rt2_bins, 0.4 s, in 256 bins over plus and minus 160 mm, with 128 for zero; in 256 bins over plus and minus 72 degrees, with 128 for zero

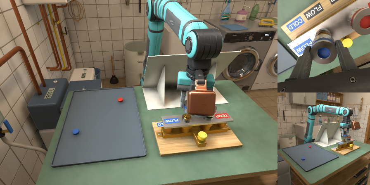R 743 18 994, 0 0 -100, 31 95 0, 43. Base. Camera 1201 -222 1392, -81 10 -58, 12 99 0

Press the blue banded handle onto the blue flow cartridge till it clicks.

0 128 128 117 128 128 128 199 128 128 128
